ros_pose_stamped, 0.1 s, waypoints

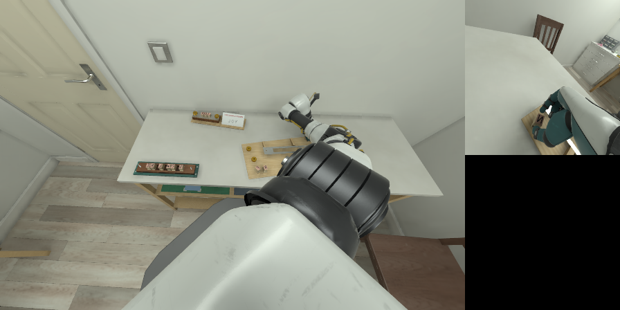R 143 -717 42, -1 -25 -97, -100 6 -1, 17, tips 15 24 124, 16 69 125, 6 43 74, -10 40 66, -21 39 60. Base. Head -43 58. Camera 42 -53 708, 38 -35 -85, -68 -73 0
pose: {position: {x: 0.1428, y: -0.7173, z: 0.0425}, orientation: {x: 0.678, y: -0.724, z: 0.091, w: 0.091}}
gripper: {position: 0.0173}
thumb: {thumb_x: 0.0154, thumb_y: 0.0239, thumb_z: 0.1240}
index: {index_x: 0.0156, index_y: 0.0689, index_z: 0.1253}
middle: {middle_x: 0.0062, middle_y: 0.0435, middle_z: 0.0741}
ring: {ring_x: -0.0097, ring_y: 0.0399, ring_z: 0.0660}
little: {little_x: -0.0210, little_y: 0.0394, little_z: 0.0597}
base: {forward: 0.0000, left: 0.0000, turn_left: 0.000}
head: {pan: -0.746, tilt: 1.018}

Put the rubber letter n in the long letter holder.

pose: {position: {x: 0.1428, y: -0.7173, z: 0.0385}, orientation: {x: 0.682, y: -0.721, z: 0.088, w: 0.093}}
gripper: {position: 0.0098}
thumb: {thumb_x: 0.0154, thumb_y: 0.0287, thumb_z: 0.1240}
index: {index_x: 0.0157, index_y: 0.0626, index_z: 0.1254}
middle: {middle_x: 0.0062, middle_y: 0.0437, middle_z: 0.0738}
ring: {ring_x: -0.0098, ring_y: 0.0398, ring_z: 0.0659}
little: {little_x: -0.0217, little_y: 0.0394, little_z: 0.0591}
base: {forward: -0.0002, left: 0.0000, turn_left: -0.001}
head: {pan: -0.761, tilt: 1.014}
